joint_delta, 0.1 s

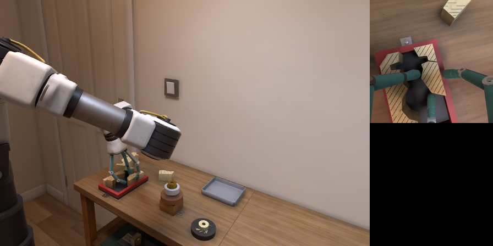R joints 58 32 -83 111 -136 93 21, 440 -59 843, 28 -11 -95, -55 -83 -6, 44, tips 0 -28 199, 24 14 200, -25 14 200. Torso joints 448. Base. Camera -67 -821 1394, 70 64 -31, 68 -73 4

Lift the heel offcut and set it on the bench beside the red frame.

R514510528506527514519503t500498500i502501500m499500500 B500500500
